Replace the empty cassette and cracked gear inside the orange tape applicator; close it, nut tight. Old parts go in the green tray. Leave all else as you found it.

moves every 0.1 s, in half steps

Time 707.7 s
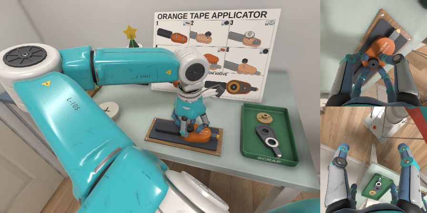C544 R583578275500600500419500558126t500427623i572500623m500572623r428500623e650526248 L512604334500600500593500463034t500524623i524500623m500477623r476500623e444536312

L500498500500390500500
L500498498500388498500
L500496498502388500500
L500496498502386500500
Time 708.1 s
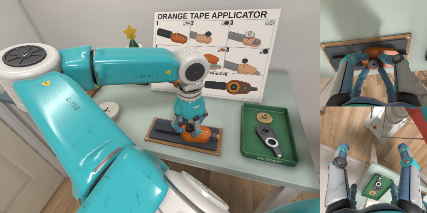C544 R583578275500600500419500558126t500427623i572500623m500572623r428500623e650526248 L512604334500600500590500543034t500524624i524500623m500477623r476500623e444536312

L500498500500390500500
L498498500500388500500
L500498498500388500500
L500498498500388500500
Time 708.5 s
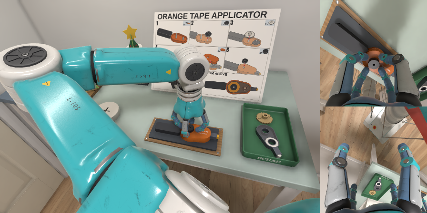C544 R583578275500600500419500558126t500427623i572500623m500572623r428500623e650526248 L512604334500600500529500596034t500524624i524500623m500477623r476500623e444536312

L500498498500388500500
L500498500502388500500
L500496498502388500500
L500496498500388500500
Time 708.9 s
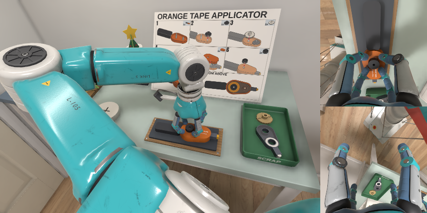C544 R583578275500600500419500558126t500427623i572500623m500572623r428500623e650526248 L512604334500600500458500591034t500524624i524500623m500477623r476500623e444536312

L500498498500388500500
L500498500500388500500t500495500i495500500m500503501r503500501e500492500
L498498500502388500500t500494500m500504501r504500501
L500496500502396500500t500494500i494500500m500505500r505500500
